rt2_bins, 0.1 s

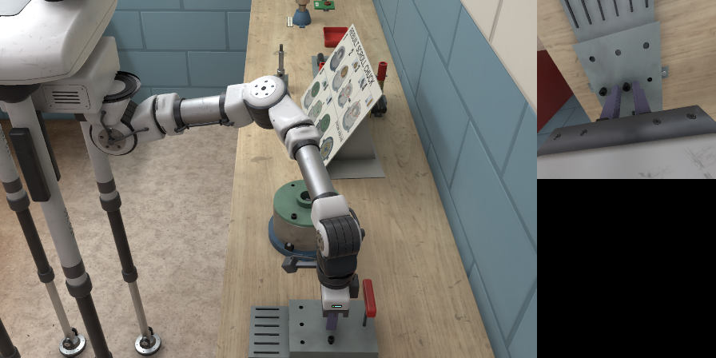R 716 -371 53, 1 0 -100, -1 100 0, 22. Base. Camera 610 -1055 957, -2 78 -63, 100 2 0

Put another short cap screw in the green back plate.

0 128 128 128 128 128 128 255 128 128 128
